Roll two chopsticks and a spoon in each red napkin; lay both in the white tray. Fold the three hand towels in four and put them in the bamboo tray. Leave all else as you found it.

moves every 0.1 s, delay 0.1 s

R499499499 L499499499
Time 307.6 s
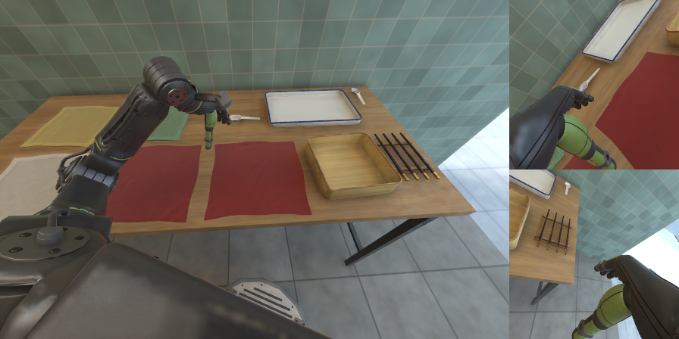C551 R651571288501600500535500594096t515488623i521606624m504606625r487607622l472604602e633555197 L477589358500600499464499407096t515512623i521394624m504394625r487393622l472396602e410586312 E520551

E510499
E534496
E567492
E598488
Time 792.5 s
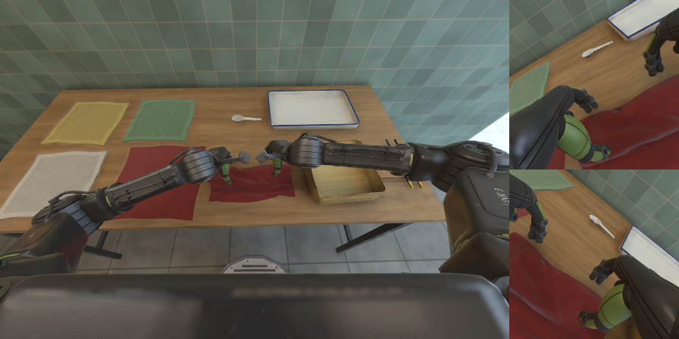C557 R519635339485599497479500598056t515512624i524582625m507583625r490540566l478539560e604574296 L482633335516599502512500401066t515493625i524413625m506413626r490460566l478461560e405599281 E500557

R500508500 L500507498
R500507500500501501500 L500506498501500501500
L500503498
R500500499500500500500 L500500499
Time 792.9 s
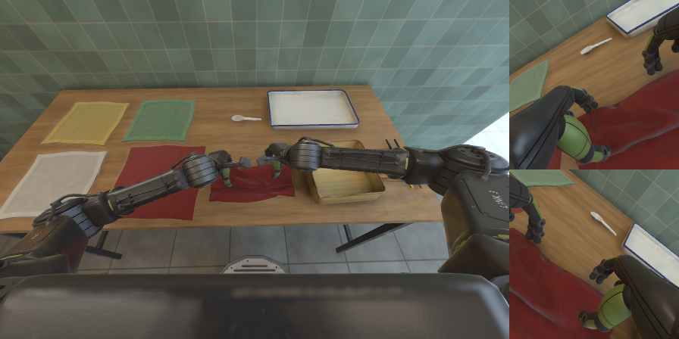C557 R519638339484599497480500598056t515511624i524583625m507583625r490540566l478539560e604576295 L482636334515599502512501401066t515494625i524413625m506413626r490460566l478461560e405600280 E500557

hold
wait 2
R500500499 L500501499
R500502499 L500503499
R500504499 L500504499
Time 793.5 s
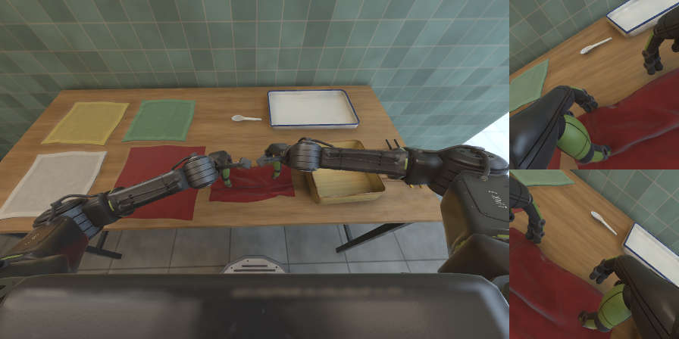C557 R519638339485599497480500598056t515511624i524583625m507583625r490540566l478539560e604577295 L481637334515599502512501401066t515494625i524413625m506413626r490460566l478461560e405600280 E500557

R499504500 L500504499
R499504500 L500504499
R500504499 L500504499
R500503499 L500504499499500499500
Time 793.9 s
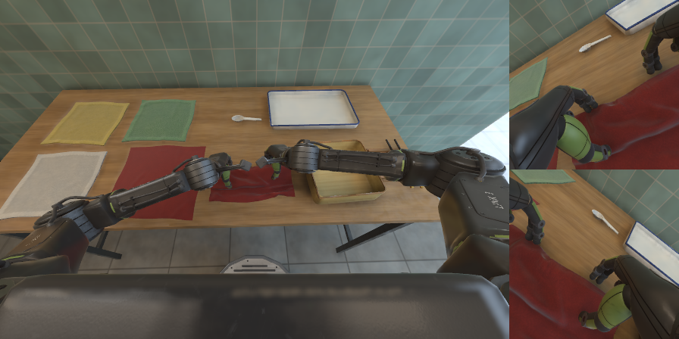C557 R519640339485599497480500598056t515511624i524583625m507583625r490540566l478539560e604578295 L481639334515599502512501401066t515494625i524413625m506413626r490460566l478461560e405601279 E500557

R500503499 L500504499
R500504499 L500504499
R499503499 L500504499
R499501499
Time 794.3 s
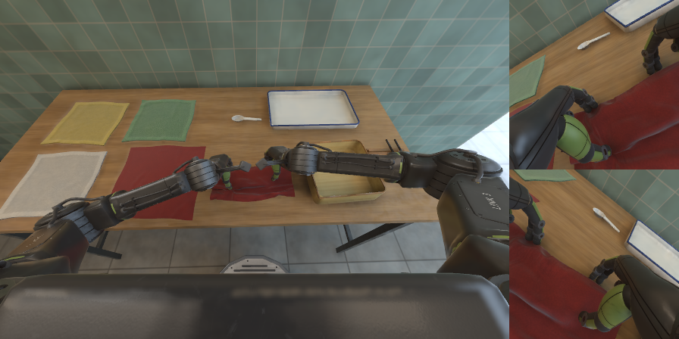C557 R519642339485599497480500598056t515511624i524583625m507583625r490540566l478539560e603579295 L482641334516599501512499401066t515494625i524413625m506413626r490460566l478461560e405601278 E500557

R500500499
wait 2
R500500500
R500501500501500500500 L500500499500500501500
hold
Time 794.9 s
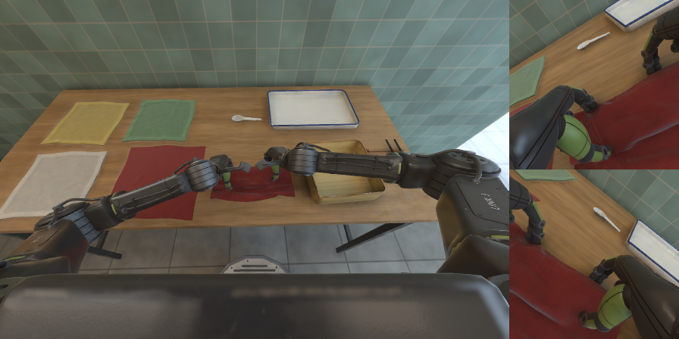C557 R519643339485599497480500598056t515511624i524583625m507583625r490540566l478539560e603579295 L481641335516599502512500401066t515494625i524413625m506413625r490460566l478461560e405602278 E500557

hold
hold
hold
R500500499
R500501499
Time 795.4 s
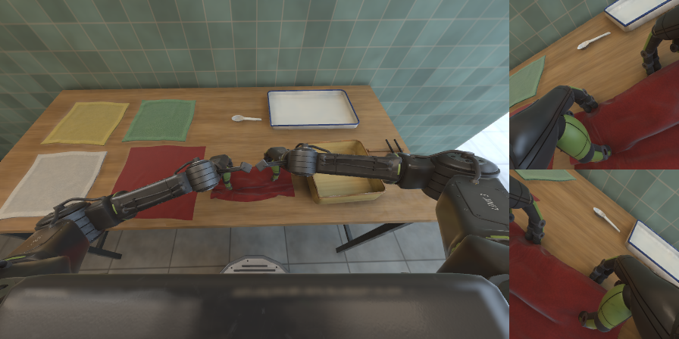C557 R519643340485599497480499598056t515511624i524583625m507583625r490540566l478539560e603580295 L481642335515599502512500401066t515494625i524413625m506413625r490460566l478461560e406602278 E500557

L500500499
R500501499m499500500
Rt501499500 L501501499
hold
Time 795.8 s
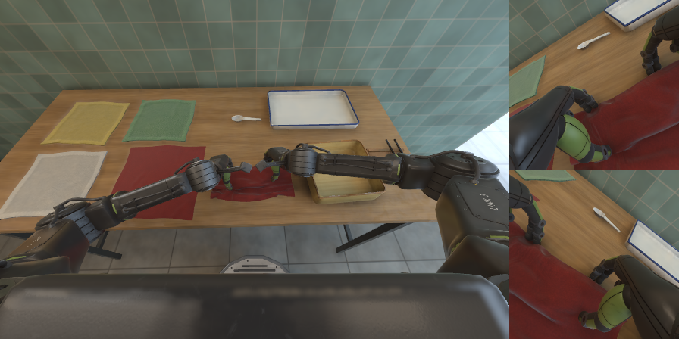C557 R519643340484599498480499598057t514511624i524583625m506583625r490540566l478539560e603580295 L482642335515599502512500401066t515494625i524413625m506413625r490460566l478461560e406602278 E500557

L500500499m500499500
hold
hold
Rt500505500i500495500m500495500 Lt500495500i500505500m500505500
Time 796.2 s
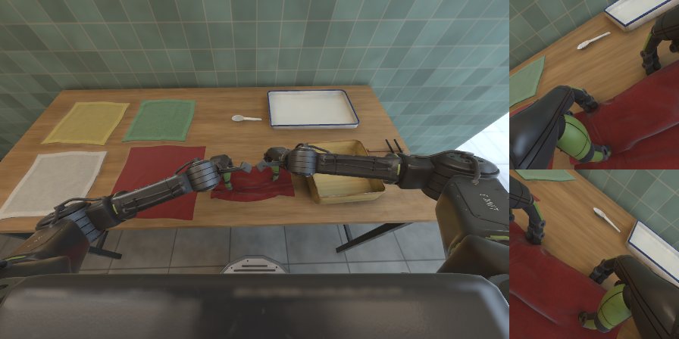C557 R519643340484599498480499598057t515511624i524583625m506583625r490540566l478539560e603580295 L482642335515599502512500401066t515494625i524413625m506413625r490460566l478461560e406602278 E500557

hold
Rt500505500i500495500 Li500505500
Rt500504500i500495500m500495500 Lt500496500i500505500m500505500
Rt500504500i500495500 Lt500496500i500505500m500505500
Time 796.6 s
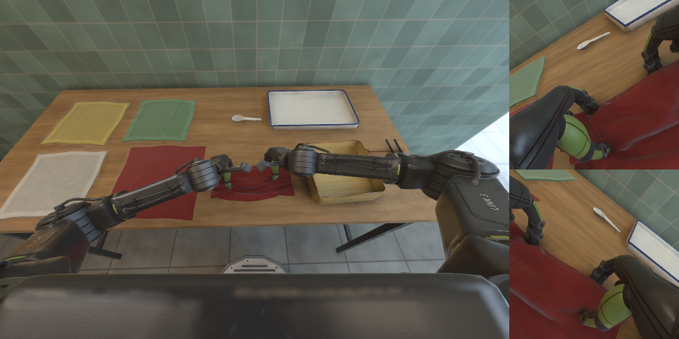C557 R519643340485599498480499598049t515515624i524577625m506579625r490540566l478539560e603580295 L482642335515599502512500401057t515489625i524418625m506416625r490460566l478461560e406602278 E500557

Rt500504500i500495500m500495500 L500501499t500496500i500505500m500505500
Rt500504500i500495500m500496500 Lt500496500i500505500m500505500
Rt500504500i500495500m500496500 L500500498t500496500i500505500
Rt500505500i500495500m500496500 Lt500496500i500505500m500505501
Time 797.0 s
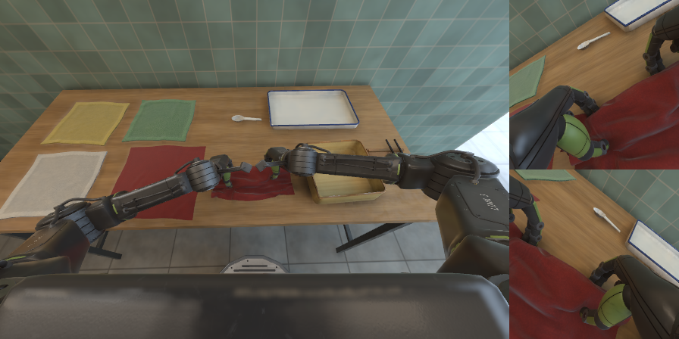C557 R519643340485599497480499598039t515518624i524570625m506573625r490540566l478539560e603580295 L481642335515599502512500401045t515484625i524426625m507421625r490460566l478461560e406602278 E500557

Rt500499500i500495500m500496500 Lt500496500i500505500m500504501
Ri500495500m500496501 L501501499t500496500i500505500m500505500
Ri500494500m500496501 L501501499t500495500i500505500m500505500
R500501498i500494500m500495500 Lt500495500i500505500m500505500
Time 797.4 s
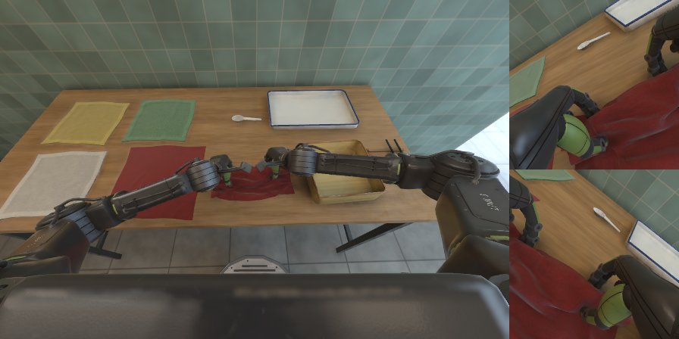C557 R519643340485599498480499598035t515518624i524565626m506569625r490540566l478539560e603580295 L482642335515599502512500401037t515480625i524431625m507425625r490460566l478461560e406602278 E500557

Ri500494500m500495500 Lt500495500i500505500m500505500
Rt500501500i500493500m500495500 Lt500495500i500505500m499505500
Ri500493499m500495500 Lt500495500i500505500m499505500
Ri499493499m500495500 Lt500494500i500506500m500505501
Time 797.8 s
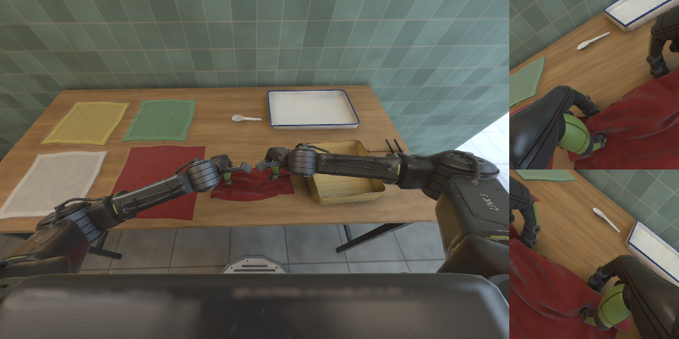C557 R519643340485599498480499598029t515517625i524558626m506564625r490540566l478539560e603580295 L482642335515599502512500401026t515474625i524437626m506430625r490460566l478461560e406602278 E500557

Ri499493500m500495500 Lt500494500i500506500
Rm500495500 Lt500494499i500506499m500505500
Ri500493498m500495500 Lt500493499i500507499m500506499
Ri500493498m500495500 L500500499i499507500m500505500
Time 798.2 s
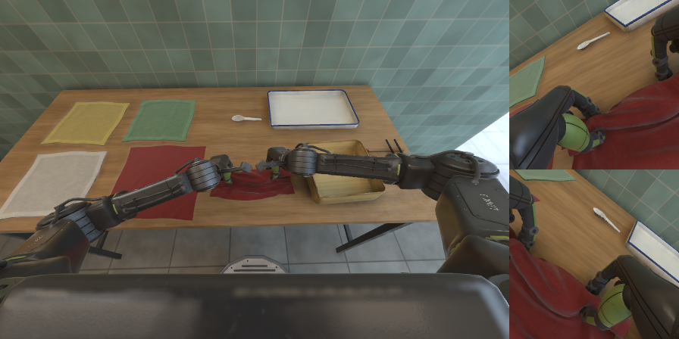C557 R519643340485599498480499598023t515517625i524552626m506558625r490540566l478539560e603580295 L482642335515599502512500401016t515469625i524442626m507436625r490460566l478461560e406602278 E500557

Rm500495500 L500500499i499507499m500505500
Rm500495500 Lt500494499i499503498m500505500
Rm500496501 Lt500498500m500505500
Rm500496501 Li499502499m500505500
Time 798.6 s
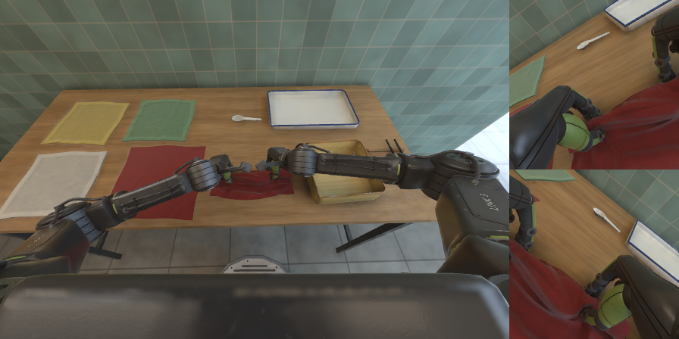C557 R519643340485599498480499598018t516516625i524547625m506552625r490540566l478539560e603580295 L482642335515599502512500401010t515468625i525444626m507442625r490460566l478461560e406602278 E500557

Rm500495500 L500501499m500506500
Rt500513499i498497499m500498499r500500499l501500499 Lt500498499m500506499
R501501498t501520497i497494498m499496497r500500497l501500497 L500501498i500501499m499507499
Rt501524495i497492497m499494496 L500501498500500500500m499507499
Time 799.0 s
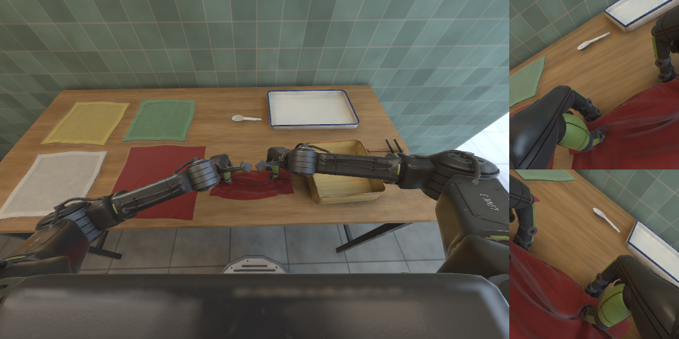C557 R519643340485599498480499598011t516521625i524547625m506548625r490540566l479539559e603580295 L482641335515599502512500401010t515469625i524445626m507445626r490460566l478461560e406602278 E500557

R500501499t501521495i497491496m499493496r500500497l501500497 Lm499507499
Rr500500497 L500501498t500495499m500503498
Rt501521495m499493497r500500497l501500498 L500501498t501488497i499503499m499505496r500500499l501500499
Rr500500497l500500498 Lt502482495i498506498m499508495r500500497l501500497
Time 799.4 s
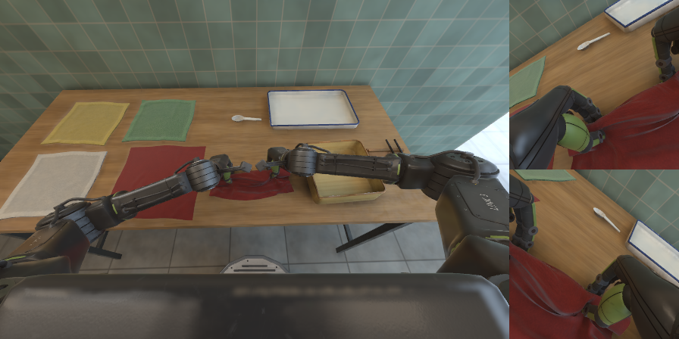C557 R519643340484599497480499598008t516523625i523547624m505546624r490540561l479539555e603580295 L482641335515599502512500401008t515469625i524446625m507446626r490460566l479461559e406602279 E500557

Rm500493497r500500497l500500498 L500500499t502480493i498507497m499511494
Rm500493496l500500498 Lm499511495r500500497l501500497
R501501498r500501498l500501498 Lt501484495m499510496r500500497
Rt500514497i499498499m500495498 L499501500t500493498i500501500m499506497r500500497l500500498
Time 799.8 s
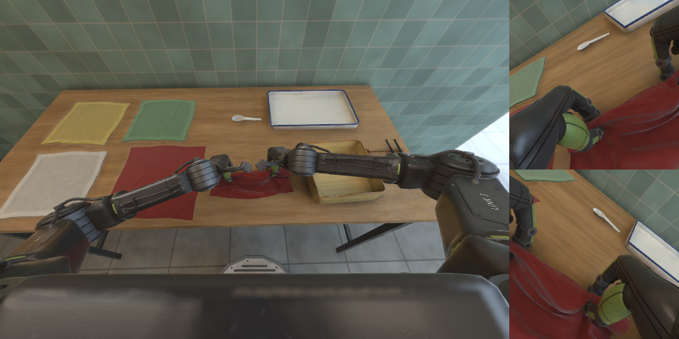C557 R519643340484599498480499598004t516526625i522543623m505546624r491540559l479539553e603580295 L482641335515599502512500401000t516463623i523448624m506448625r490460562l479461556e406602279 E500557

Rt500510498i500499500m501497499r499502500l500501500 Lt500496499i500500501m500504498r500499498l500499498
R501501500r499501501l500500502 Ll500499499
Rr500501502 L499501499
Rr500500502 Lm500505498r500499501l500500501
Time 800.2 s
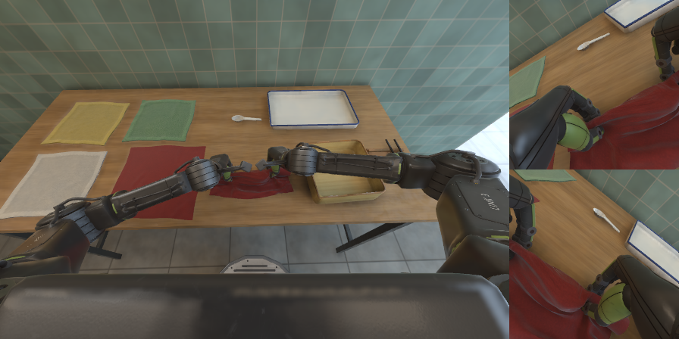C557 R519643340484599497480499598004t516526624i523544624m507546625r490541559l478540553e603579295 L482641335515599502512500401001t516463623i523447625m506448626r490459560l479460554e406602279 E500557

R500501499l501500501 Li500502499
Rr500500501
L499500499
Rl500500501 Lt499495499
R500500499
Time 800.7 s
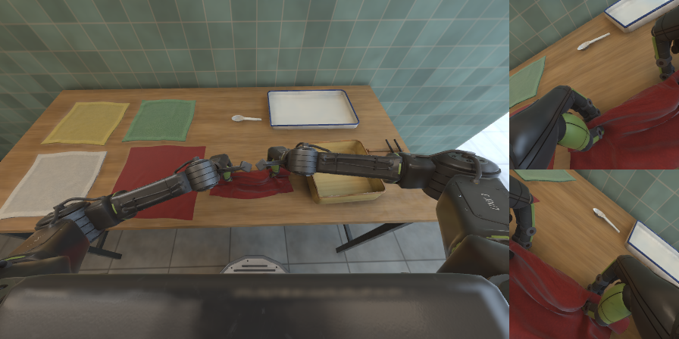C557 R519643340484599497480499598003t516527624i523544624m507546625r490541561l479540555e603579295 L482641335515599502512500401000t516463623i524447625m507448626r490459561l478460555e406602279 E500557

L500501500t500494498
R500501499
Rt500510498 Lt499495499
Rt499509498 L499500499
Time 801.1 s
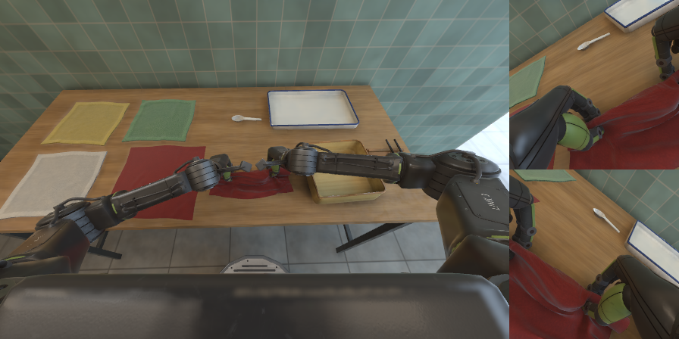C557 R519643340485599497480499598003t516527624i523545624m507546625r490541561l479540555e603579295 L482641335515599502512500401000t516463623i524447625m507448626r490459561l478460555e406602279 E500557

hold
Lt500494498i499502499m499506497
Lt500493498i499503499
Lt500492498i499504499m499507497r500500499l500500499
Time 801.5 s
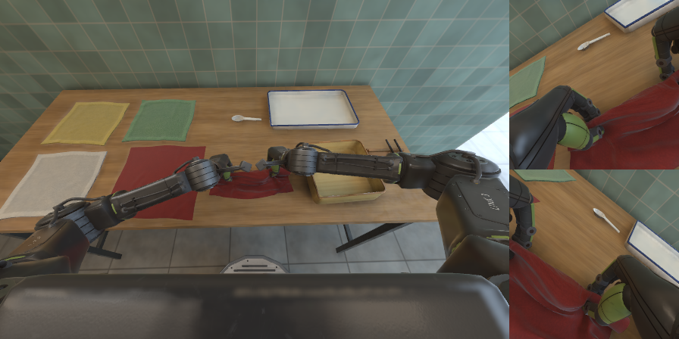C557 R519643340484599497480499598003t516527624i523545624m507546625r490541561l479540555e603579295 L482641335515599502512500401000t516462624i524447625m507448626r490459561l478460555e405602279 E500557

Lt499495499i500502500m499506498
hold
Lt499494498i499503499m499506497l501500501
R501500499 Lr500500501
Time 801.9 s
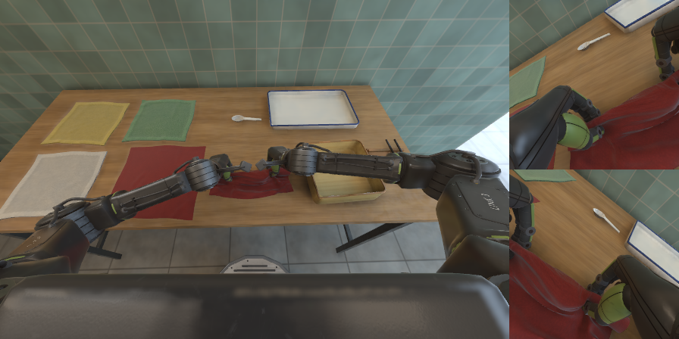C557 R519643340484599497480499598003t516527624i523545624m507546625r490541561l479540555e603579295 L482641335515599502512500401000t516463624i524447625m506448626r490459560l478460554e405601279 E500557

hold
R500501499
Rt500510498m499496498
Rt500508498m499497498l500500499
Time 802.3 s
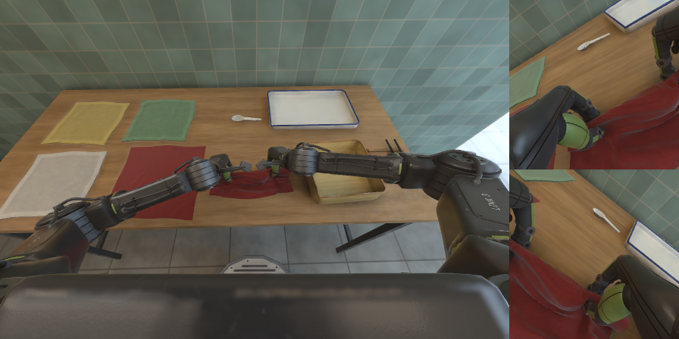C557 R519642340484599497480499598003t516528624i523545624m507546625r490541561l479540555e603579295 L482641335515599502512500401000t516463624i523447625m506448626r490459561l479460555e405602279 E500557

Ri499499499 L499500500
hold
Rl501500500
hold
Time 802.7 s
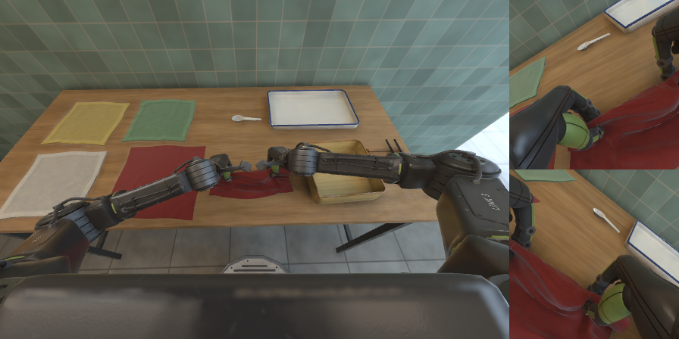C557 R519643340484599497480499598003t516527624i522544624m506546625r490541561l478540555e603579295 L482640335515599502512500401000t516463624i523447625m506448626r490459561l479460555e405601279 E500557

L500501499
Rl500500501
L499500499
hold
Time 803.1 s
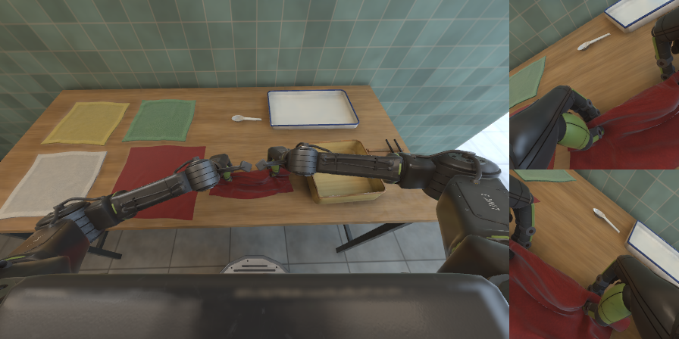C557 R519643340484599497480499598003t516527624i522544623m506546625r490541561l479540555e603579295 L482641335515599502512500401000t516463624i523447625m506448626r490459561l479460555e406602279 E500557

hold
Lt500492498i500504499m500507497
Lt500491498r499500499l500500499
Lt500490497i499505498m499508496
L500501500t499493498i499503499m499506497
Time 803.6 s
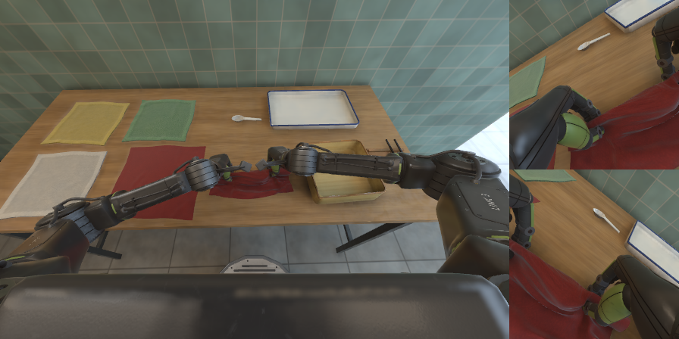C557 R519643340484599497480499598003t516527624i522544623m506546625r490541561l478540555e603579295 L482640334515599502512500401000t516463624i524448625m507448626r490459561l479460555e405601279 E500557

Lt500492498i499504499m499507497
Lt500493498i499503499
Ll500500501
Li499504499r500500501
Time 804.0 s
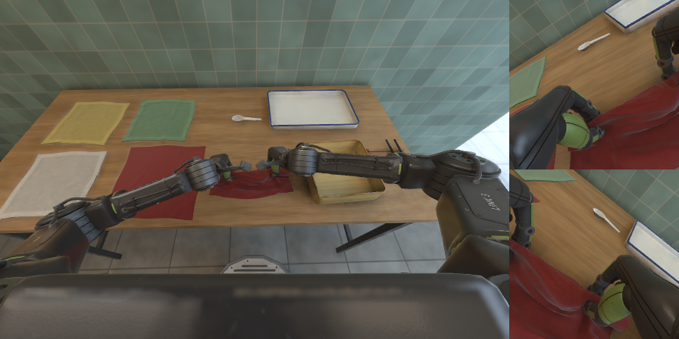C557 R519643340484599497480499598003t516527624i522544623m506546625r490541561l478540555e603579295 L482640335515599502512500401000t516463624i524448626m507449627r490459560l479460554e406601279 E500557

hold
hold
Li499504498
hold
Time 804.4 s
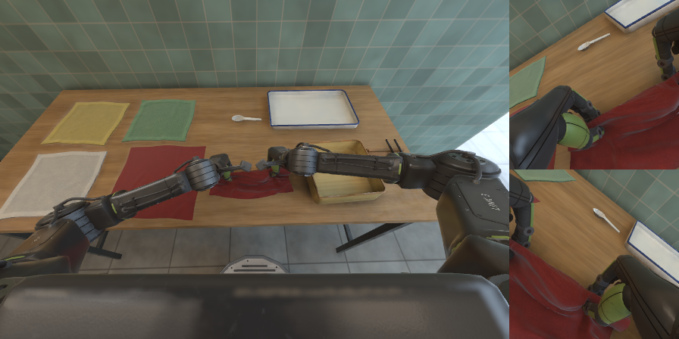C557 R519643340484599497480499598003t516527624i522544623m506546625r490541561l478540555e603579295 L482640335515599502512500401000t516463624i524448626m507449627r490459561l478460555e406601279 E500557

Lt500492498
hold
hold
hold
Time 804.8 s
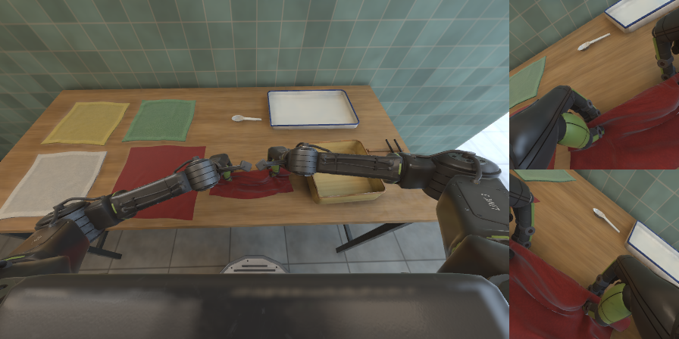C557 R519643340484599497480499598003t516527624i522544623m506546625r490541561l478540555e603579295 L482640335515599502512500401000t516463624i524448625m507449627r490459561l478460555e406601279 E500557

hold
R500499499 L499500499
R500498499 L499498499
R500497499i500499500 L500497499
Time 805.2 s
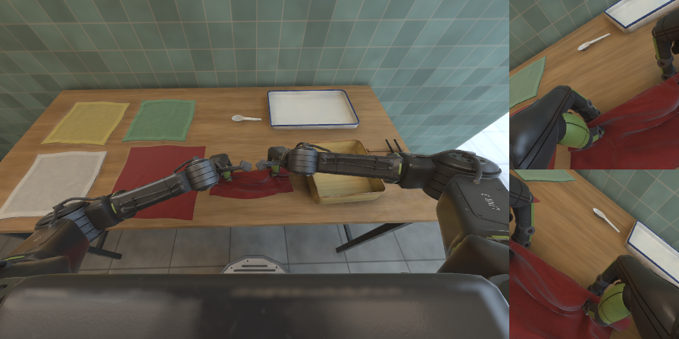C557 R519642339485599497480499598003t516528624i522544623m506546625r490541561l478540555e603579295 L481640335515599502512500401000t516463624i524448625m507449627r490459561l478460555e405601279 E500557

R500496499t500510498i500499499m500496498r500500499l500500499 L500496499t500491497m499508496
R500496499t500509498r500501498l500501498 L500496500t500490496i499505498r500499498l501500499
R500496499i500498499m499496498r500500497 L500496500t500492498i499504499m499507497r500499497l501499498
Rr500501497l500501498
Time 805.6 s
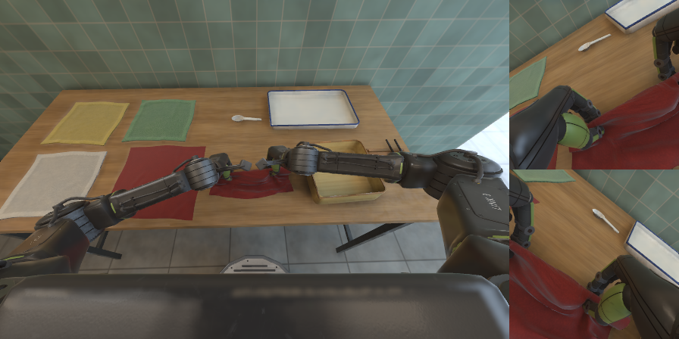C557 R519641339485599497480499598002t516529624i523546624m507547625r490542559l478541554e603579295 L481639334515599502512500401000t516463624i524448625m507450626r490458560l478460555e406601279 E500557

Lr500499498l500499498
Rt500507499 Lt500491497r500499498
Rl501500499 Li499505498l500500499
hold
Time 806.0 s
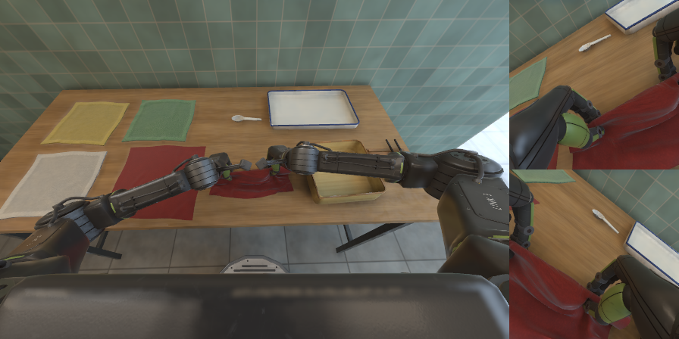C557 R519641339485599497480499598002t515529624i524546624m506547626r490543557l478541552e603579295 L481639334515599502512500401000t516463625i524448626m507450627r490457557l478459552e406601279 E500557

hold
R500496499 L500496499
R500494499 L500494499
R500493499 L500493499
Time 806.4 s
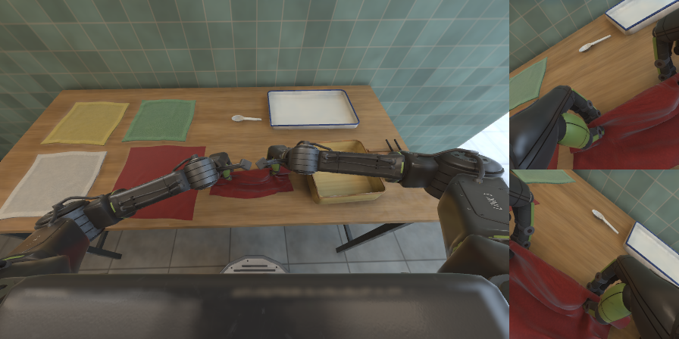C557 R519640339485599497480499598001t515530624i524546624m506546625r490542557l479541552e604578295 L482638334515599502512500401000t516463625i524449625m507450627r490457557l478459552e406601279 E500557

R500493499 L500493499
R500493500 L500493499
R500493500 L500494499
R500493499 L500494500
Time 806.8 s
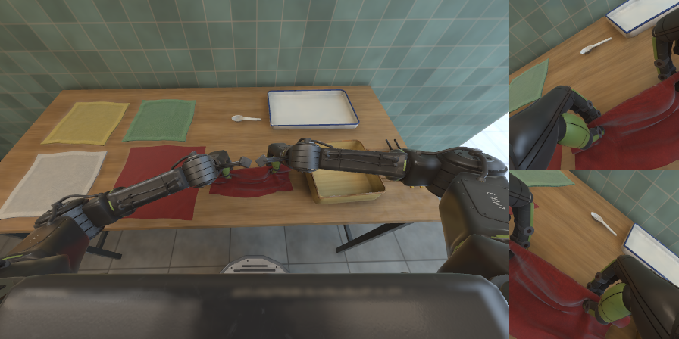C557 R519637339485599498480499598001t515530624i524546624m506546625r490542557l479541552e604577295 L482635334515599502512500401000t516463625i524449625m507450627r490457557l478459552e406600280 E500557

R500494498 L500494500
R500496499 L500495499
hold
hold
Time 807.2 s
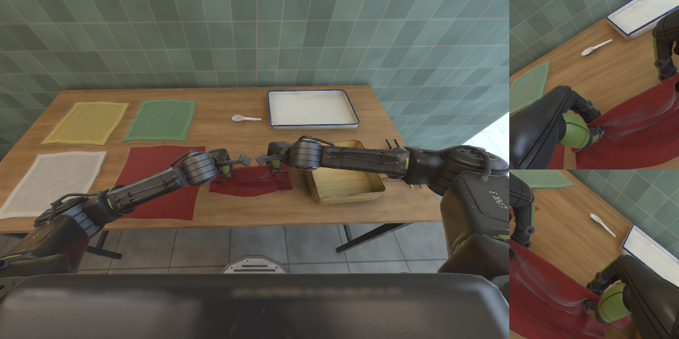C557 R519636339485599497480499598001t515530624i524546624m506546625r490542557l479541552e604577295 L481634334515599502512500401000t516463625i524449625m507450627r490457557l478459552e406600280 E500557

R500499499
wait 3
R500495499 L500496499
R500491499 L500492499
R500489499 L500489499
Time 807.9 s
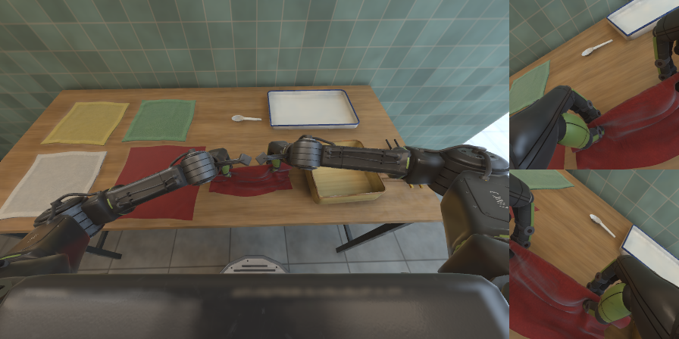C557 R519635339485599498480499598001t515530624i524546624m506546625r490542557l479541552e604576295 L481633334515599502512500401000t516463625i524449625m507450627r490457557l478459552e406600280 E500557

R500489499 L500489499
R500490499 L500490499
R500490499 L500490499
R500490499 L500490499
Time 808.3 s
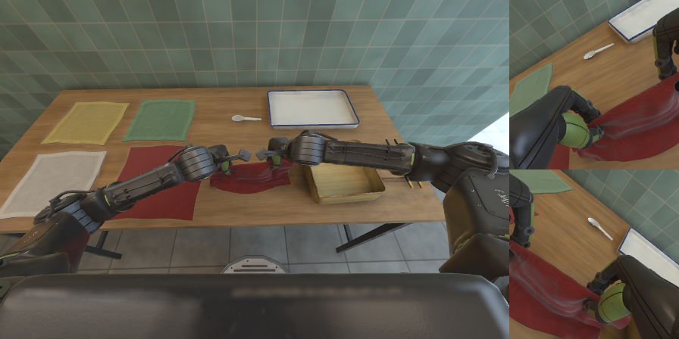C557 R519630339485599498480499598001t515530624i524546624m506546625r490542557l479541552e605574296 L481628334515599502512500401000t516463625i524449625m507450627r490457557l478459552e406598282 E500557

R500490499 L500490500
R500490499 L500490500
R500490499e500492503 L500490499
hold
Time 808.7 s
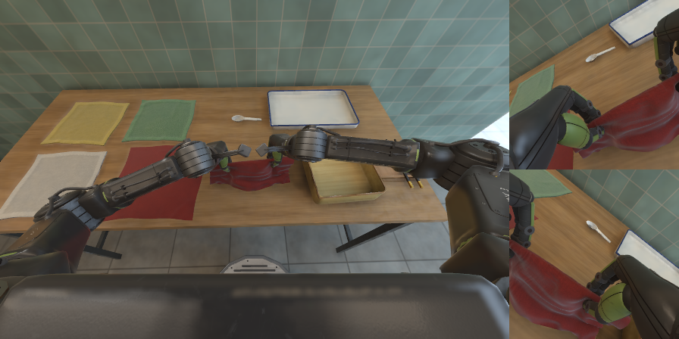C557 R519627339485599498480499598001t515530624i524546624m506546625r490542557l479541552e605573296 L481625334515599502512500401000t516463625i524449625m507450627r490457557l478459552e406598283 E500557

R500497499
L500499499
hold
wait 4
R500495500500501500500 L500495502500501500500
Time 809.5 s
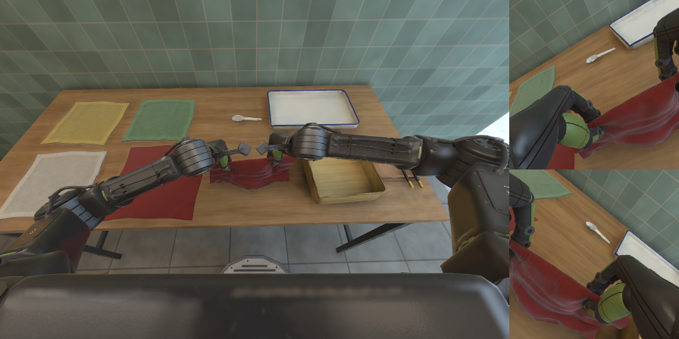C557 R519626339485599498480499598001t515530624i524546624m506546625r490542557l479541552e605571297 L481624334515599502512500401000t516463625i524449625m507450627r490457557l478459552e406597284 E500557

R500491502500502500500 L500491505500502500500
R500489503500503500500 L499489507500502500500
R500489504500503500500 L499489508501503500500
R500489505500503500500 L499490509501503500500
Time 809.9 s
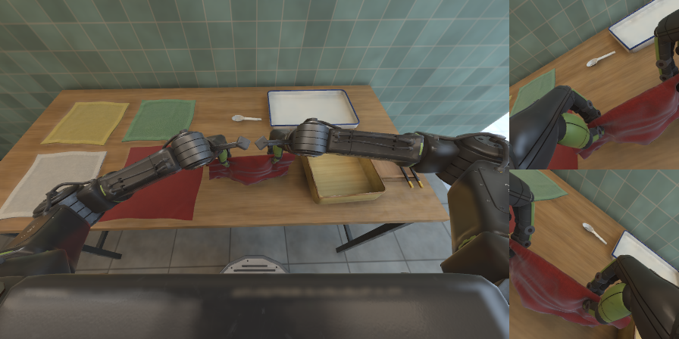C557 R519622341484599498483499599001t515530624i524546624m506546625r490542557l479541552e605569298 L481620337515599501508500400000t516463625i524449625m507450627r490457557l478459552e406595286 E500557

R500490506500503500500 L499490510500503500500e498491507
R500492506500503500500 L500492511500503500500
R500493507500503500500 L500494512500503500500
R500494508500503500500 L500494512500503500500
